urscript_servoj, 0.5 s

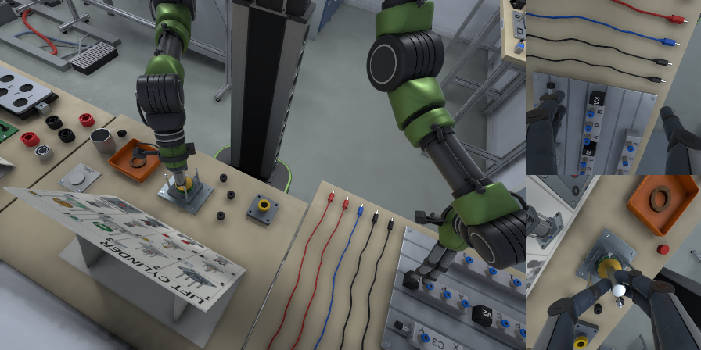R joints -26 5 88 5 -64 170, 476 -21 113, -16 -10 -98, -80 -57 19, 6, tips 0 -11 144, 12 10 145, -12 14 146. L joints 41 33 51 -27 -113 -45, 442 594 139, 0 0 -100, -100 0 0, 126, tips 0 75 145, 12 -74 147, -12 -74 147. Torso joints 845. Base. Camera 807 267 726, -56 -12 -82, -35 93 10
servoj([-0.4539, 0.0865, 1.5358, 0.0930, -1.1191, 2.9655]) # right
rq_move(243) # right
set_thumb([0.000, -0.011, 0.144]) # right
set_index([0.012, 0.010, 0.145]) # right
set_middle([-0.012, 0.014, 0.146]) # right
servoj([0.7123, 0.5677, 0.8872, -0.4741, -1.9772, -0.7844]) # left
rq_move(0) # left
set_thumb([0.000, 0.075, 0.145]) # left
set_index([0.012, -0.074, 0.147]) # left
set_middle([-0.012, -0.074, 0.147]) # left
set_torso([0.845])
set_base([0.000, 0.000, 0.0000])

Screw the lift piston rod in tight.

servoj([-0.4445, 0.0901, 1.5466, 0.2492, -1.1928, 2.6081]) # right
rq_move(225) # right
set_thumb([0.000, -0.016, 0.144]) # right
set_index([0.012, 0.014, 0.146]) # right
set_middle([-0.012, 0.019, 0.147]) # right
servoj([0.7128, 0.5658, 0.8914, -0.4744, -1.9787, -0.7859]) # left
set_base([0.000, 0.000, 0.0005])
